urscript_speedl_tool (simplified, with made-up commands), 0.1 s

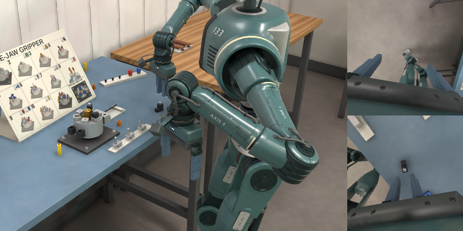R -22 862 1748, 0 100 0, -61 0 79, 24. L 34 706 1037, 1 100 1, -58 0 81, 110. Base. Camera 945, 1 48 88, 100 -3 0

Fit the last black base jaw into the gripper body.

right: speedl(in_tool([0.013, -0.001, 0.105, 0.00, 0.00, -0.04]), a=5)
right: rq_move(193)
left: speedl(in_tool([0.000, 0.000, 0.000, 0.00, 0.00, 0.00]), a=5)
left: rq_move(0)
set_base([0.000, 0.000, 0.00])
